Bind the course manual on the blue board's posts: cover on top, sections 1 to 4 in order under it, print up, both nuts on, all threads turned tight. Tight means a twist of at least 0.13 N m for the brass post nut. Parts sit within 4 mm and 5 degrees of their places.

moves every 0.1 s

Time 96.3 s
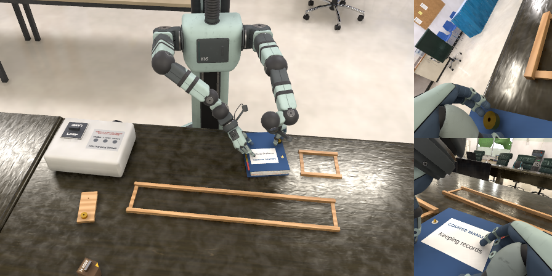C544 R540777519565576503506499400034t516508605i514572606m505537562r492534554e452704564 L569776532500600500449500414035t512484604i520437605m505437605r492466555e562711569

L500499501500482500500e496485502
L501499500499468500500
L501500501499456500500
L501500501500449500500
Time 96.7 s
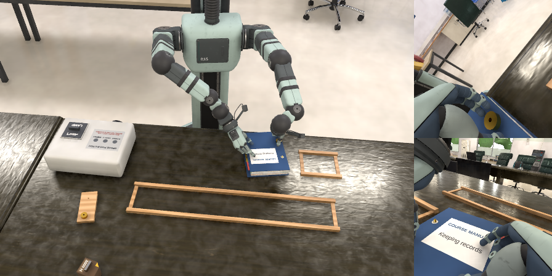C544 R540777519565576503506499400034t516508605i514573606m505537562r492534554e452704564 L569776532500600500499500400035t512484604i520437605m505437605r492466555e565705570

L501500501500448501500
L501500501500448501500
L500499501500447500500
L500499500500447500500
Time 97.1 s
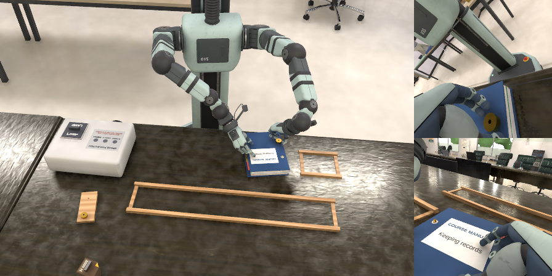C544 R540777519565576503506499400034t516508605i514572606m505537562r492534554e452704564 L569776532500600500570500428035t513484604i520437605m505437605r492466555e579701575

L500499500499448500500
L500500501499449500500
L500500501499449500500
L500499500499448501500
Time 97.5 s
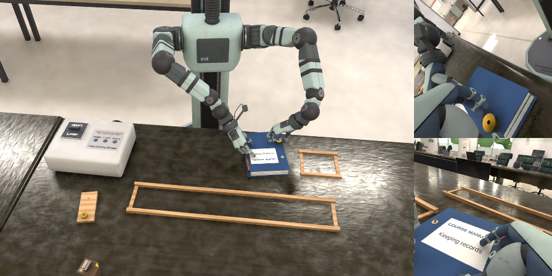C544 R540777519565576503506499400034t516508605i514572606m505537562r492534554e452704564 L569776532501600500600499497035t513484604i520437605m505437605r492466555e589690585

L500499499499448501500e521478528
L500500500500448500500
L499500500500448500500
L499499499499448500500
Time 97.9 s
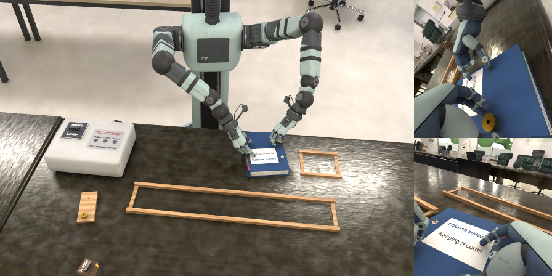C544 R540777519565576503506499400034t516508605i514572606m505537562r492534554e452704564 L569776532500600501573499568035t513484604i520437605m505437605r492466555e596681596

L500499499499448500500i500499501m501501500
L500499499499447500500t500497501i500503501m501504500
L500500499499448500500t500493500i500507500m500507500
L499500499499454500500t500490500i500510500m500510500
